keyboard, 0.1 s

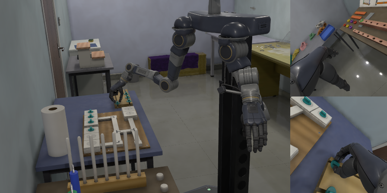R -226 724 2050, 0 100 0, -99 0 -13, 18, tips 15 30 124, 24 63 125, 6 63 125, -10 40 66, -22 39 59. L 341 556 1063, 0 100 0, 9 0 100, 96, tips 15 12 123, 21 -106 124, 4 -106 125, -13 -107 122, -28 -104 102. Base. Camera 772, -2 33 95, 100 6 0

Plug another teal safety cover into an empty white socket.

R> f1
